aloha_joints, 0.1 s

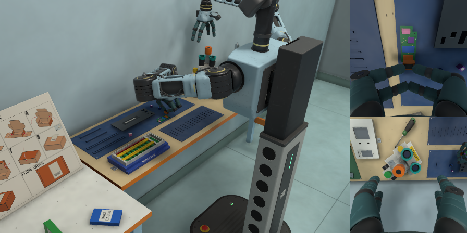R joints 123 45 -106 82 -68 101 126, 511 -256 317, 0 0 -100, 0 100 0, 112, tips 19 -66 131, 19 66 131, -19 66 131, -19 -66 131. L joints 76 31 -94 98 -102 76 69, 451 65 24, 1 -9 -100, 100 2 1, 10, tips 18 13 109, 19 -13 108, -19 -7 108, -19 6 108. Torso joints 634. Base. Camera -564 1216 901, 56 -66 -51, -75 -66 3
[1.329, 0.545, -1.634, 1.718, -1.785, 1.325, 1.209, 0.09, 0.018, 0.013, 0.109, 0.019, -0.013, 0.108, -0.019, -0.007, 0.108, -0.019, 0.006, 0.108, 2.150, 0.783, -1.849, 1.433, -1.188, 1.762, 2.201, 1.00, 0.019, -0.066, 0.131, 0.019, 0.066, 0.131, -0.019, 0.066, 0.131, -0.019, -0.066, 0.131, 0.634, 0.000, 0.000, 0.000]

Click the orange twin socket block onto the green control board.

[1.319, 0.540, -1.642, 1.702, -1.785, 1.323, 1.189, 0.00, 0.018, 0.011, 0.107, 0.019, -0.009, 0.106, -0.019, -0.004, 0.106, -0.019, 0.002, 0.106, 2.150, 0.783, -1.849, 1.433, -1.188, 1.762, 2.201, 1.00, 0.019, -0.066, 0.131, 0.019, 0.066, 0.131, -0.019, 0.066, 0.131, -0.019, -0.066, 0.131, 0.634, 0.000, 0.000, 0.000]
